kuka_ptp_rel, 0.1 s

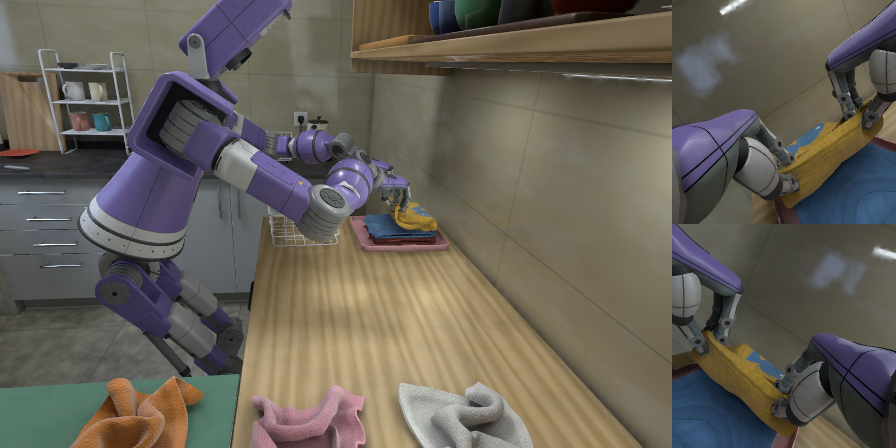R joints 83 24 -68 98 14 -63 65, 617 20 127, 32 17 -93, 93 15 35, 0, tips 15 32 124, 25 45 124, 3 47 125, -13 47 121. L joints 72 45 -50 98 44 -44 28, 629 143 128, 29 -23 -93, -89 31 -35, 3, tips 17 -31 125, 27 -49 125, 4 -49 126, -13 -47 122. Torso joints 427. Base. Camera 170 -1037 528, 22 90 -38, 97 -22 4

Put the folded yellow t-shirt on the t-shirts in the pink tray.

R: PTP_REL {A1 -0.78, A2 -0.07, A3 -0.15, A4 0.56, A5 -0.14, A6 -0.67, A7 0.39}
L: PTP_REL {A1 -1.34, A2 0.42, A3 0.15, A4 0.82, A5 -1.07, A6 0.57, A7 0.68}
L: GRIP(0.5)
